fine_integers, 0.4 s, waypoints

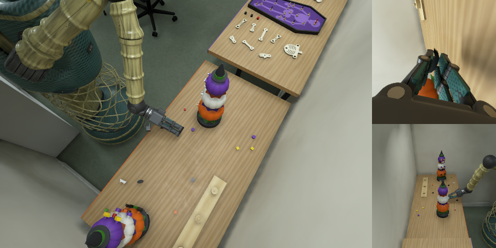R 707 -328 75, 90 -29 -34, -15 52 -84, 14. Base. Camera 809 -649 947, -7 38 -92, 99 15 -1
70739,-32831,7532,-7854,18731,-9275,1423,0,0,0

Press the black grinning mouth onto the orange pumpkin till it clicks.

71933,-19549,8227,-9977,15233,-13432,823,-21,0,-3
